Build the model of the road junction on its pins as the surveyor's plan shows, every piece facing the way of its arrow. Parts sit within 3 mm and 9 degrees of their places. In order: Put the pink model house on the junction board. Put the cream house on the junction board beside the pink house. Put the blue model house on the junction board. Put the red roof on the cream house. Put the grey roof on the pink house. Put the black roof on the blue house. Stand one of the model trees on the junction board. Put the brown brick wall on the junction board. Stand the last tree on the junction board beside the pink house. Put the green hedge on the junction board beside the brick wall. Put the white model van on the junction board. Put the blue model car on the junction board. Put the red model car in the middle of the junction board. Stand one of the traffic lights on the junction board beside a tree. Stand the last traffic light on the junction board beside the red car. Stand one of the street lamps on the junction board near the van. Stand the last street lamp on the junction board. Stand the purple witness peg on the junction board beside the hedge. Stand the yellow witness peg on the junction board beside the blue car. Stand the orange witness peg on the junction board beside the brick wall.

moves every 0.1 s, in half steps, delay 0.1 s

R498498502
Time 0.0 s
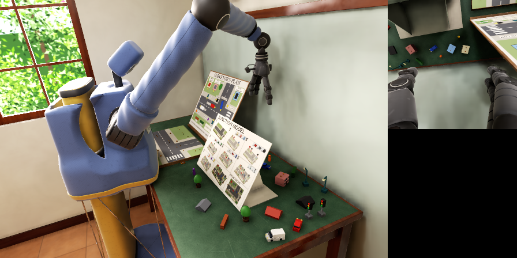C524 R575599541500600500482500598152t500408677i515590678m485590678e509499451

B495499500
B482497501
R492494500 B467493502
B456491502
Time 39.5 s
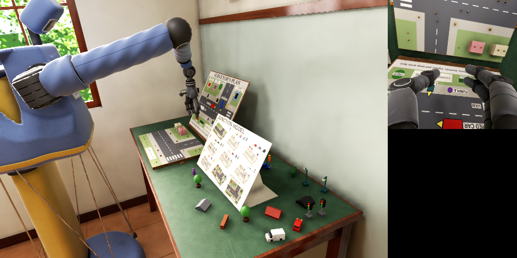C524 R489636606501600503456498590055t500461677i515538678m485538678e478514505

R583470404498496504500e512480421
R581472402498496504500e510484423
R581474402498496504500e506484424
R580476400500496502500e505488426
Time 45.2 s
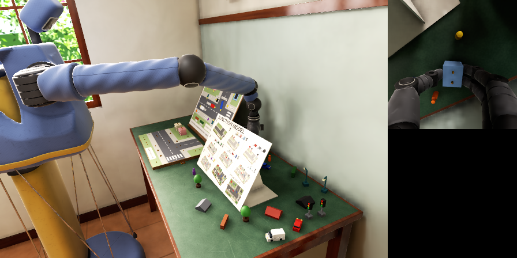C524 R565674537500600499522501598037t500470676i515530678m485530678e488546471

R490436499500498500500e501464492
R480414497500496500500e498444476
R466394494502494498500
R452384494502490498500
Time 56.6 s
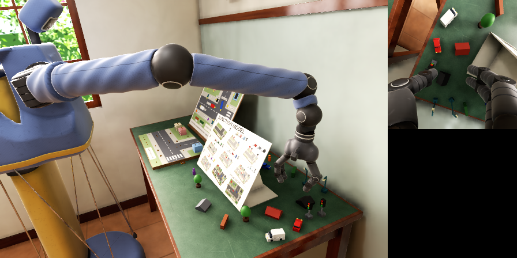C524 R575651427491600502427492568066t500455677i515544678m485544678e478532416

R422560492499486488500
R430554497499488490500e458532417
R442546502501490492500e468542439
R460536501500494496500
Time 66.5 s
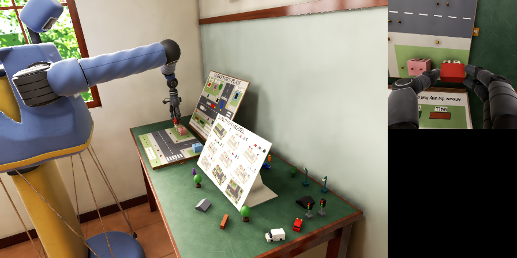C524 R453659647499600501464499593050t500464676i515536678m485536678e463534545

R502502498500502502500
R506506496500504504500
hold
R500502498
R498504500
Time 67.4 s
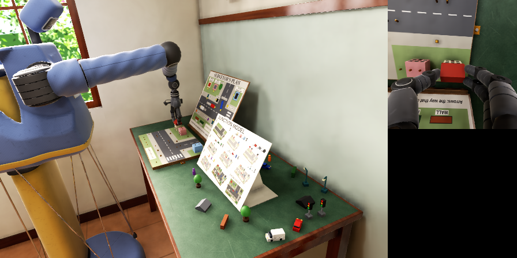C524 R454662647497600501465498594050t500464676i515536678m485536678e463537545

R498508498
R498504498
hold
hold
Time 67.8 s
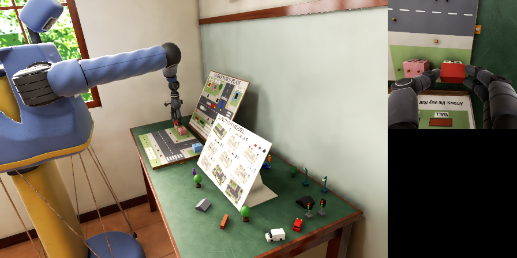C524 R454663647497600501465498594049t500464676i515536678m485536678e463538545

R498498500
hold
hold
hold
hold
hold
R498498500
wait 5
Rt500506499i500494499m500495499
Rt500502500i500498500m500498500
Rt500499500i500501500m500501500
Rt500498500i500502500m500502500
Rt500497500i500503500m500503500
Rt500496500i500504500m500504500
Rt500495500i500504500m500504500
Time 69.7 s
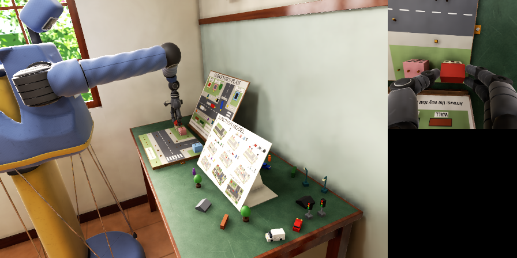C524 R454663647497600501465498594055t500461677i515539678m485539678e463538545

hold
hold
hold
R498496498
R498486498
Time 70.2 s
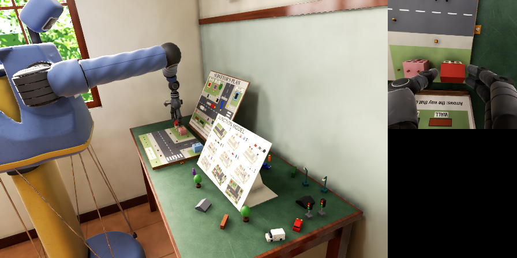C524 R454663647497600501465498594062t500457677i515542678m485542678e463538545

R500472498
R500452494
R501436484500502500500t500498500i500502500m500502500
R505436464500504500500
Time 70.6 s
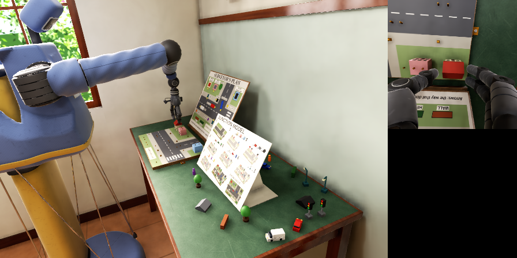C524 R454656646497600501465498594063t500457677i515542678m485542678e464535544

R508446444500508500500i500502500e528466448
R514462417498512500500e540472423
R520472395498514500500e547476403
R521486379498516502500e542458399
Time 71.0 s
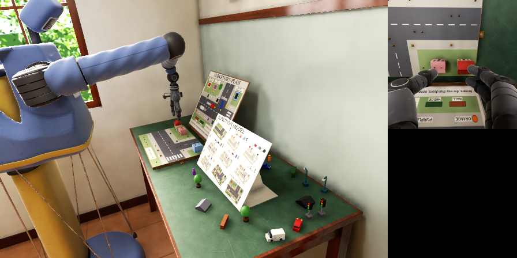C524 R457646632498600501472498596066t500455676i515544678m485543678e470527532

R521492373500516502500e538458393
R522498371498516500500e538480387
R522502371498518500500e539500381
R521504373498518502500e533504382
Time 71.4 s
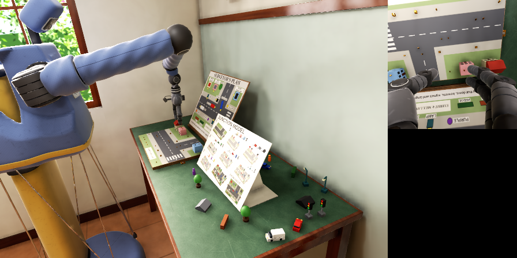C524 R462645606499600502483498599066t500455676i515544678m485543678e478520509

R521506373498518502500e527504380
R521506373498518500500e521504379
R519504373498516500500e515504379
R519506375498516500500e509504380
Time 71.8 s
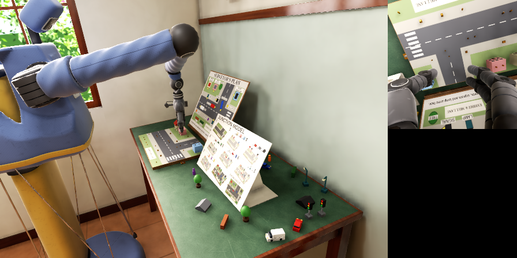C524 R467647579499600502496498600066t500455676i515544678m485543678e484520483

R521508373498518502500e503504378
R521506375498518502500
R521504375498516500500
R519506375498516500500
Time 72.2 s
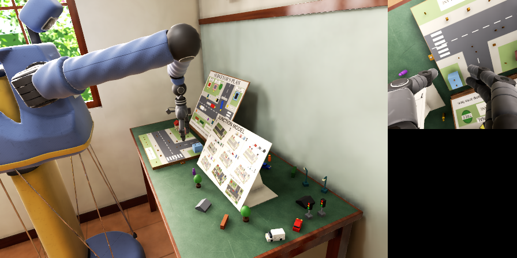C524 R471648552499600502509498600066t500455676i515544678m485543678e485520456

R521506375498518500500e479508374
R521506375498518500500e471502374
R519504375498516500500e465506375
R519504375498516500500e459512375
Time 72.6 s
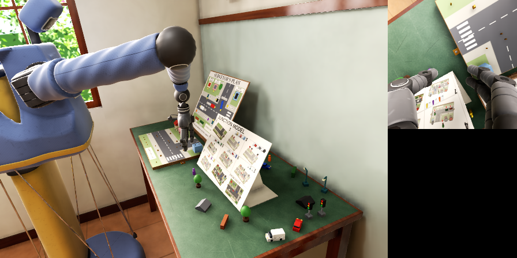C524 R476650526499600502521498598066t500455676i515544678m485543678e481521429

R521506375498518500500e453510374
R521508373498518500500e447516378
R521506375498516500500e442518383
R519508375498516500500e436518385
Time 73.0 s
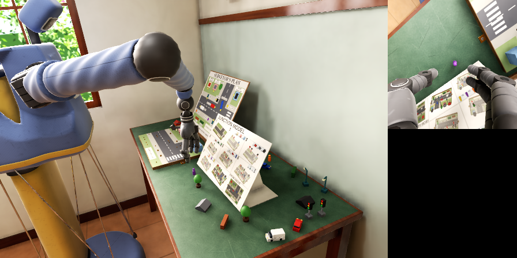C524 R481652499499600502533498594066t500455676i515544678m485543678e471524402

R521510377498518498500e434520395
R519514379496516498500e431536397
R519518381496516500500e431540405
R517526381496516500500e430536413
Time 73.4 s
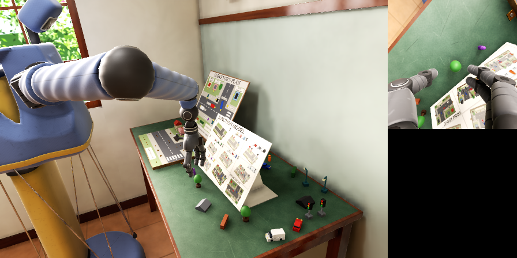C524 R486656469500600501545499589066t500455676i515544678m485543678e453531374

R516532387498514500500e433530425
R511538403498512500500e446530444
R508540420496510498500e459528459
R506534446496508498500e476520476
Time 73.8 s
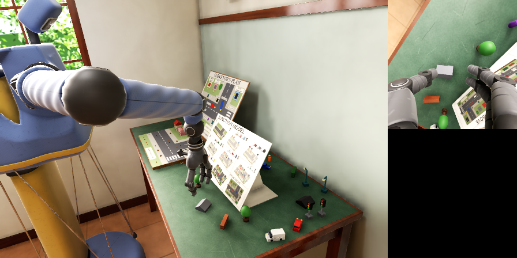C524 R489663450499600501553500585066t500455676i515544678m485543678e443535363

R505524466
R501512484
R496504494
hold
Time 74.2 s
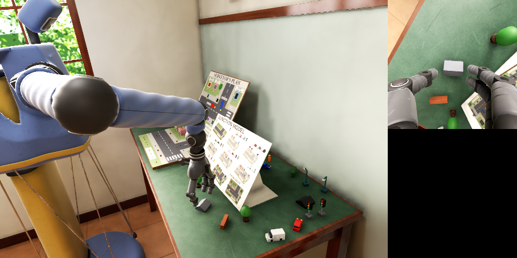C524 R490668443500600500555500584066t500455676i515544678m485543678e439538360

hold
R498496502
hold
R498496504
hold
R498496504
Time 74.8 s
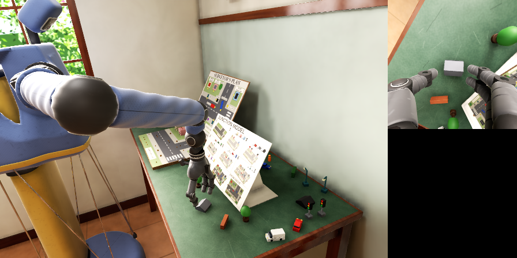C524 R490668443500600500555500584066t500455676i515544678m485543678e439538359

hold
hold
R500506502500504500500
R504516502
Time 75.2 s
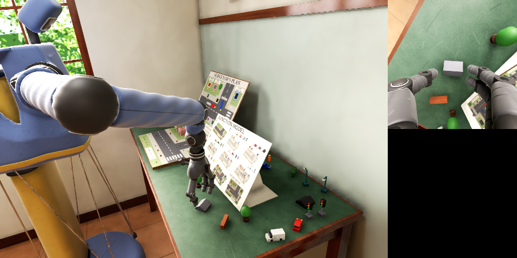C524 R490668443500600500555500584066t500455676i515544678m485543678e439538360

R504530502502504498500
R500538502
R496534502e500530498
R498524502e502530502
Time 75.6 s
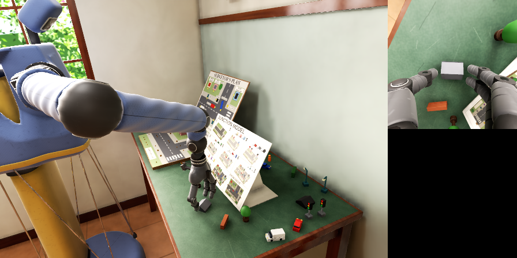C524 R490676444500600500557500582066t500455676i515544678m485543678e441542361

R498512502e498518498
hold
hold
Rt500504500i500496500m500496500
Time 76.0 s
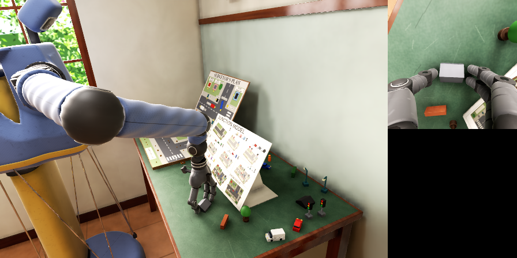C524 R491678444501600500557499582066t500455676i515544678m485543678e441544361

Rt500507500i500493500m500494500
Rt500503500i500497500m500497500
Rt500502500i500497500m500497500
Rt500505500i500495500m500495500
hold
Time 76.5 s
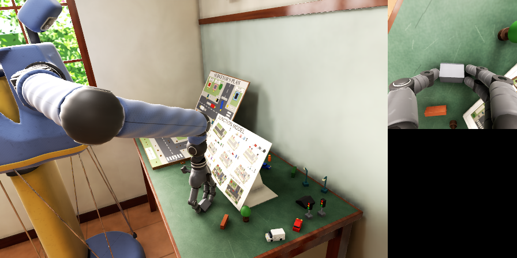C524 R491678444501600501557499582057t500460677i515539678m485539678e441544360

Rt500505500i500495500m500495500
Rt500502499i500498499m500498499
Rt500505499i500496499m500496499
Rt500508498i500494498m500494498
Ri500495499
Rt500509498i500494499m500494499
hold
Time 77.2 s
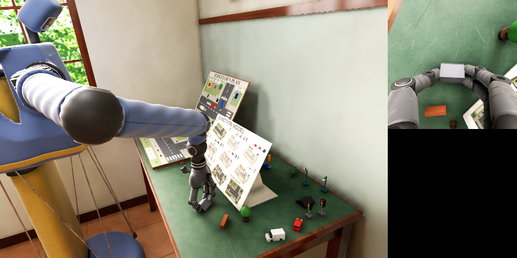C524 R491678444501600501557499582050t500463676i515535678m485535678e441544360

hold
R498482502
R498466506
R495444518500496500500
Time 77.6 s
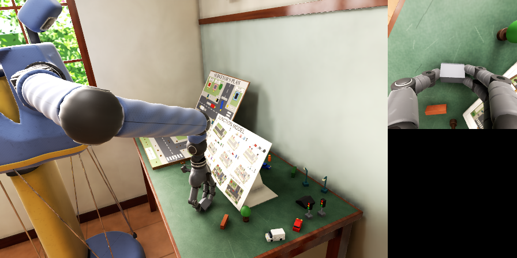C524 R491676444501600501557499582050t500463676i515535678m485536678e440544360

R489432535500494502500
R487426561500490500500e522472522
R484430585500486500500e541468541
R480440605502484502500e554470556
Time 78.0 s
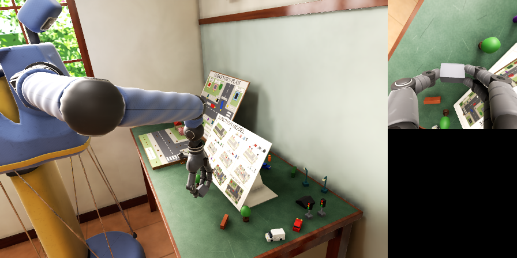C524 R489662453501600501552498585050t500463676i515535678m485536678e442540362

R477452617502482502500e563476569
R477466623502480502500e568482579
R477476625502480502500e570484587
R477484625502482500500e567488593
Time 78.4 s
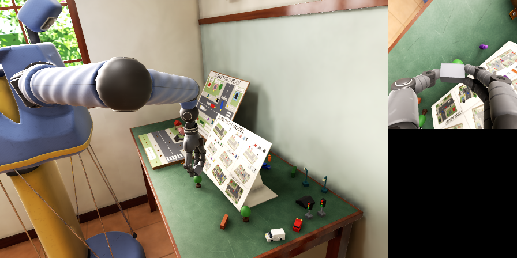C524 R485654477500600502541498591050t500463676i515535678m485536678e455533376

R475490624500482500500e567490599
R475492626500480500500e564494607
R477494627502480500500e558496613
R476494629502480500500e554498614
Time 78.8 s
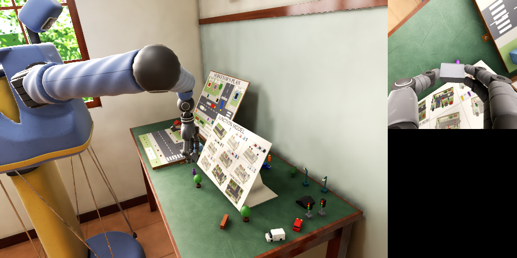C524 R480652503500600502527499596050t500463676i515535678m485536678e470530399

R477496627502480500500e547500618
R477498625500480500500e542500615
R477496625500482500500e535502619
R477494627500482500500e531504621
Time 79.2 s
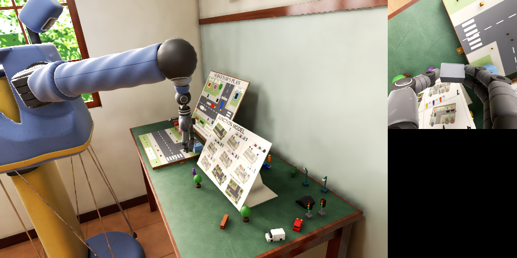C524 R476652530499600501513499599050t500463676i515535678m485536678e481529425

R477496627502480500500e523502620
R477498627502480500500e517504620
R477496625500482498500e511504621
R477494627500482498500e505502625
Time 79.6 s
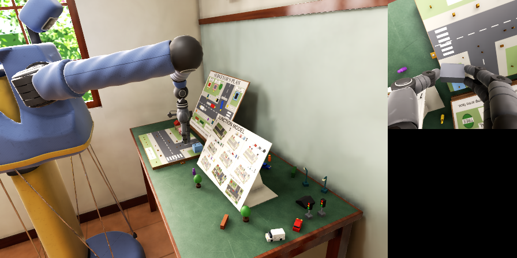C524 R472652556498600501500499600050t500463676i515535678m485536678e486529453

R479498627500480498500e499504624
R479498625502480500500e493506618
R477498625502480500500e487506619
R479500625502482498500e481508621
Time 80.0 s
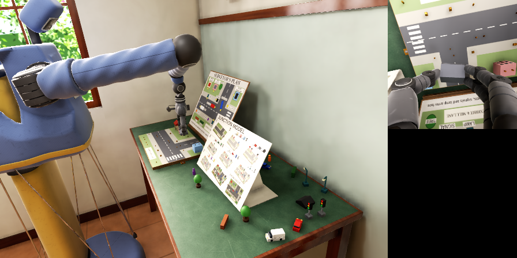C524 R468652582498600500485499599050t500463676i515535678m485536678e486529480

R479502625502482498500e477510617
R479506623502482498500e471510616
R479510617500482498500
R481518601500484498500
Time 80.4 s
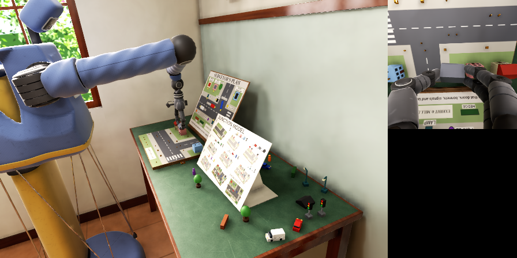C524 R464653608499600500472499596050t500463676i515535678m485536678e481530506

R486520581502488498500
R490520555502492498500
R493516536502494498500
hold
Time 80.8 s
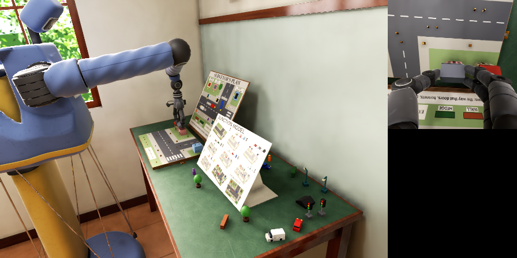C524 R462658624499600499465500593050t500463676i515535678m485536678e475534523

R498500504
hold
hold
hold
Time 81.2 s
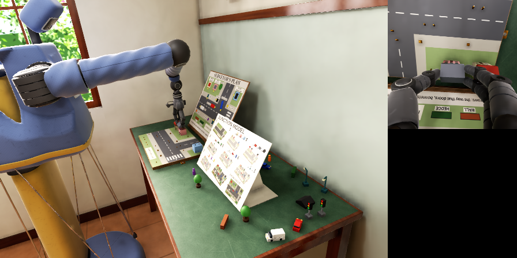C524 R461658625499600500464499593050t500463676i515535678m485536678e474535525

hold
R498498500
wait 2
R496498500
hold
R498500500
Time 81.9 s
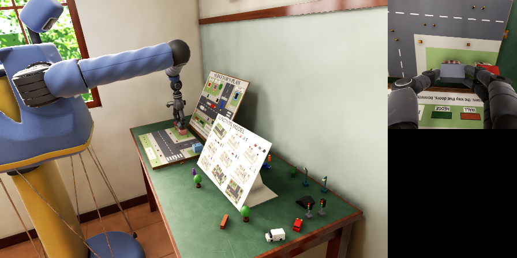C524 R461658625499600500464499593050t500463676i515535678m485536678e474535525

hold
R498502500
hold
hold
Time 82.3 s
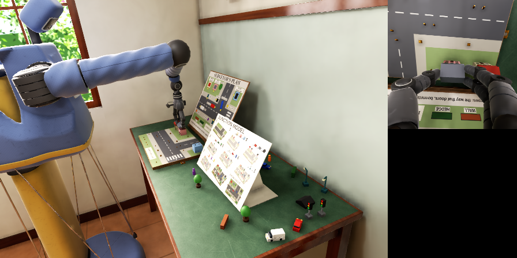C524 R461659625499600500464499593050t500463676i515535678m485536678e475535524

hold
R502500500500502502500
R504504498498504502500
R504504498
R500504502
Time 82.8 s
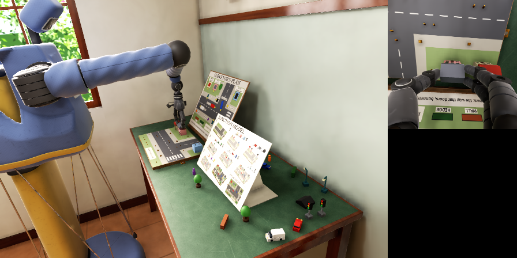C524 R462660624498600500465500594050t500463676i515535678m485536678e475536524

R498504502
R496508500
R498508500
R498508500
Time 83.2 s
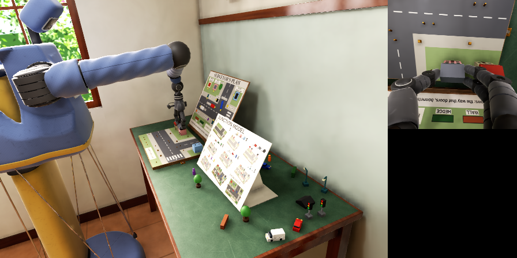C524 R462661625498600499465500594050t500463676i515535678m485536678e475537525

R498508500
R498508500
R498504502
hold
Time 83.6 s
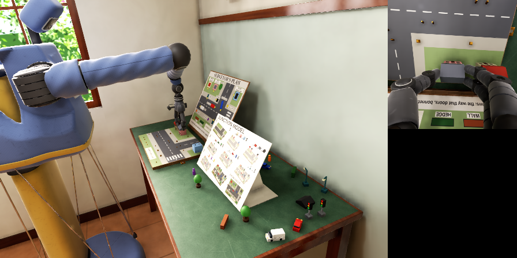C524 R462663624498600500465500594050t500464676i515535678m485536678e475538525

hold
R498498502
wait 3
Rt500507499i500495499
Rt500503500i500498500m500498500
Rt500499500i500501500m500501500
Rt500498500i500502500m500502500
Rt500497500i500503500m500503500
Rt500496500i500504500m500504500
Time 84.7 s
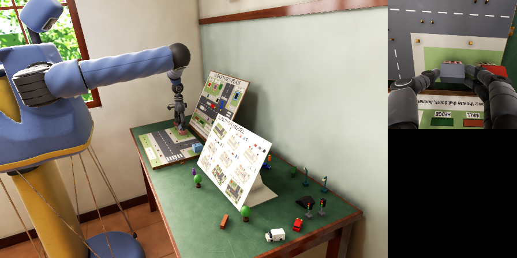C524 R462663625498600500465500594053t500461677i515537678m485537678e474538525

R498498500t500496500i500504500m500504500
Rt500497500
Ri500502500
hold
hold
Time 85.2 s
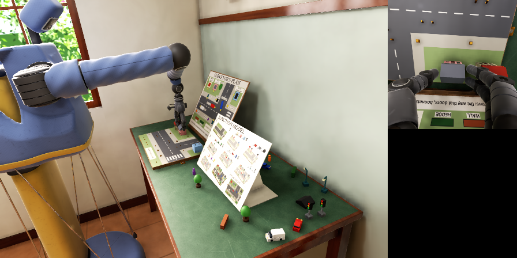C524 R462663625498600500465500594062t500457677i515541678m485541678e474538525

R498486500
R498472500
R500448496500502500500e498452494
R505426490t500497500i500502500m500503500e495422492
R518412473498506500500e500418474
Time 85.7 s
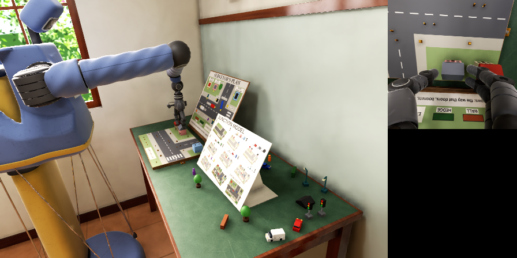C524 R463658624498600500466500594062t500457677i515542678m485541678e475534524

R529414454496510500500t500498500i500502500m500502500
R547420435496516500500
R560428420494518500500e517454427
R567434409492520499500e507430428
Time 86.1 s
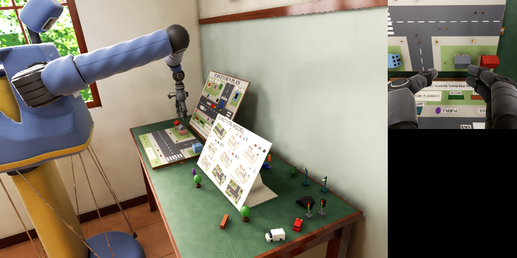C524 R469641615499600499472501596066t500455677i515543678m485544678e476519515

R567438407492522501500e501426434
R567440407492522501500e490414439
R567442405492522499500e490426439
R569444407492522499500e497450438
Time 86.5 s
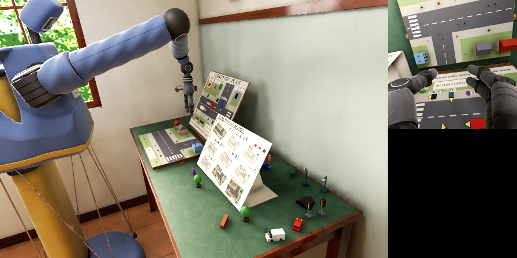C524 R483628596498600495487505599067t500455677i515544678m485544678e477503499

R571448405492522499500e503472434
R573448405492522501500e492458445
R571448405492522501500e483446455
R571448407492520499500e485456457
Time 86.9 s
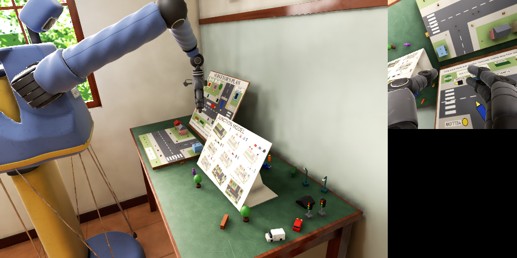C524 R499617575497599490503510599067t500455677i515544678m485544678e476492485

R575452407492520499500e493476455
R579464408494520502500e499492460
R585472408494520500500e503498466
R587484408494518500500e506508472
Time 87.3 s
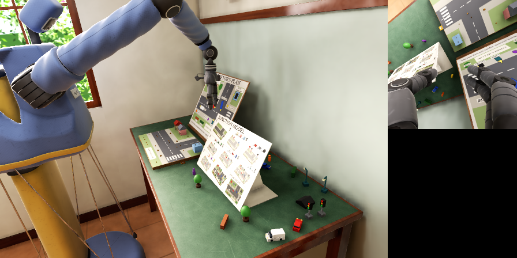C524 R515608555495599487518514597067t500455677i515544678m485544678e473485474

R589490410496516500500e508514477
R589502410498516500500e512524479
R589510408498516498500e515530481
R587520408498516498500e517536483
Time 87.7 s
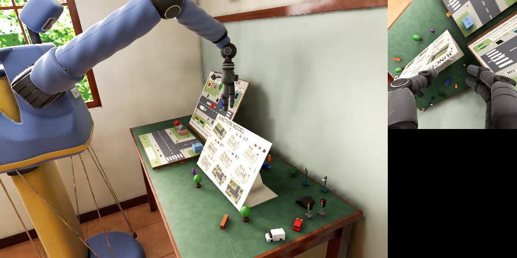C524 R534606536492599486530516594067t500455677i515544678m485544678e474486466

R583526408498516498500e517542483
R577534405500518498500e520548477
R571542403500520496500e520552471
R567548403502520496500e520560467
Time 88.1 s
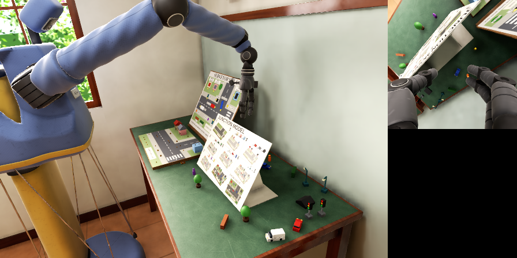C524 R552612516490599487542516589067t500455677i515544678m485544678e477493461

R563552402502520496500e522570468
R561554402502522496500
R559556404502522494500
R555558404502522494500
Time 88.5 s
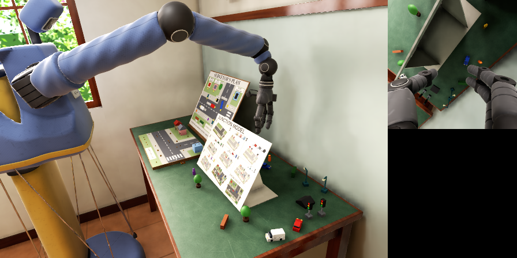C524 R566623495489599491555514582067t500455677i515544678m485544678e481505453

R554560400502522494500
R548562399503524492500e514572475
R542564399503524490500e509568465
R538564398503524490500e507580460
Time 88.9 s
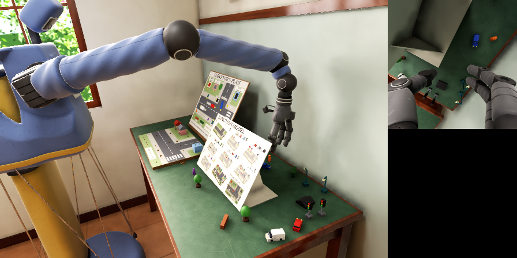C524 R578637473490599495569510572067t500455677i515544678m485544678e484519446

R534568396503526490500e507590464
R531572402503526490500
R531574410503524490500e503596484
R526570424503518492500e508600503
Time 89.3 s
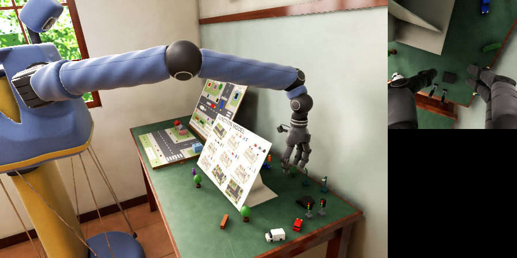C524 R587651452495600498581505558067t500455677i515544678m485544678e484533437

R518564441500514494500e509588519
R513550465500510494500e504568524
R505536480500506494500
R503514492
